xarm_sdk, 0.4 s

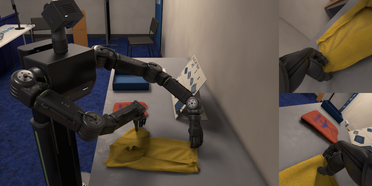R 292 253 13, 1 0 -100, -45 89 0, 32, tips 13 15 104, 18 60 105, 3 60 105, -10 60 102, -23 62 92. L 600 297 14, 1 0 -100, -57 82 0, 30, tips 13 -18 105, 18 -60 106, 4 -60 105, -10 -60 102, -23 -62 92. Base. Camera 939 -651 808, -51 73 -46, 82 58 1
right.set_servo_cartesian([292.1, 252.9, 13.1, -179.7, 0.3, -153.1])
right.set_gripper_position(340)
right.move_thumb(12.7, 14.9, 104.4)
right.move_index(17.7, 59.6, 105.2)
right.move_middle(3.3, 60.0, 105.4)
right.move_ring(-10.1, 60.1, 102.5)
right.move_little(-23.2, 61.7, 91.8)
left.set_servo_cartesian([599.8, 297.4, 13.8, -179.7, 0.3, -145.2])
left.set_gripper_position(313)
left.move_thumb(12.9, -17.8, 104.7)
left.move_index(17.5, -60.1, 105.6)
left.move_middle(3.6, -60.1, 105.2)
left.move_ring(-10.3, -60.4, 102.2)
left.move_little(-23.2, -61.8, 91.8)
base.move(0.0, 0.0, 0.0)

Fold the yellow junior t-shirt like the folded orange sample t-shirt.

right.set_servo_cartesian([294.3, 250.2, 10.5, -179.9, 0.2, -153.1])
right.set_gripper_position(198)
right.move_thumb(12.7, 21.6, 104.5)
right.move_index(17.7, 51.6, 105.2)
right.move_middle(3.3, 52.0, 105.4)
right.move_ring(-10.1, 50.4, 102.5)
right.move_little(-23.2, 53.8, 91.8)
left.set_servo_cartesian([601.5, 296.5, 10.8, -180.0, 0.3, -145.2])
left.set_gripper_position(155)
left.move_thumb(13.0, -25.0, 104.7)
left.move_index(17.6, -50.0, 105.7)
left.move_middle(3.7, -52.1, 105.1)
left.move_ring(-10.3, -52.4, 102.2)
left.move_little(-23.3, -53.9, 91.8)
base.move(0.0, 0.1, 0.0)
